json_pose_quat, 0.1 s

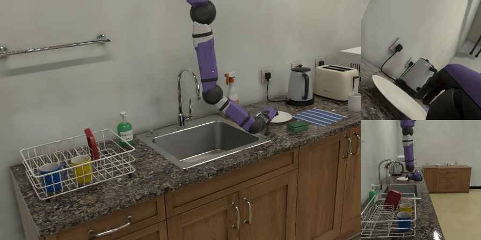R -431 -36 40, -65 -37 -67, -58 -33 75, 35, tips 15 23 122, 21 73 123, 4 72 123, -13 73 119, -27 75 108. Base. Camera 994 1483 786, -47 -82 -34, -86 51 -6
{"arm": {"position": [-0.431, -0.036, 0.040], "rotation": [0.353, 0.790, -0.458, -0.205], "gripper": 0.035, "thumb": [0.015, 0.023, 0.122], "index": [0.021, 0.073, 0.123], "middle": [0.004, 0.072, 0.123], "ring": [-0.013, 0.073, 0.119], "little": [-0.027, 0.075, 0.108]}, "base": [0.000, 0.000, 0.000]}

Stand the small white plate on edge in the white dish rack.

{"arm": {"position": [-0.433, -0.039, 0.036], "thumb": [0.015, 0.022, 0.122], "ring": [-0.013, 0.074, 0.119]}}
